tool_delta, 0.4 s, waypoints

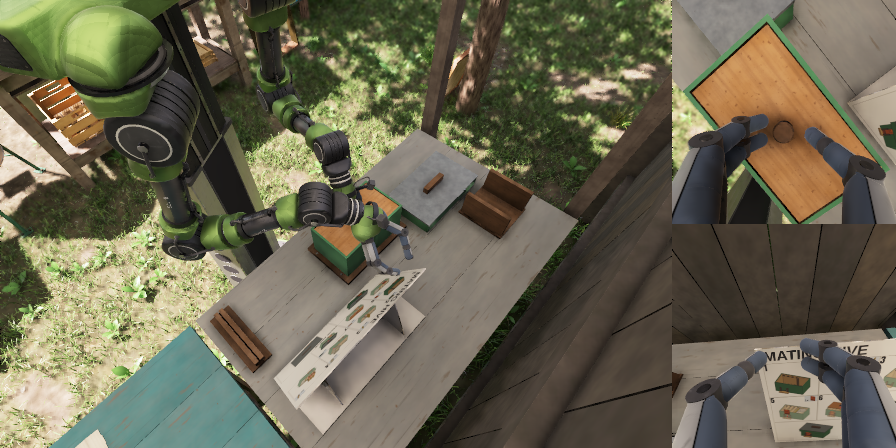R 94 775 387, 59 58 -57, -69 -1 -72, 36, tips 0 -27 146, 12 26 146, -12 26 147. L 2 927 633, 26 96 9, 3 8 -100, 40, tips 0 32 146, 12 -25 147, -12 -25 147. Base. Camera 1090, -5 84 54, 100 6 0

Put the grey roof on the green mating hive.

R449418495527493478501t500500500i500499500m500500500 L549465454501511492541t500519499i500475500m500475500
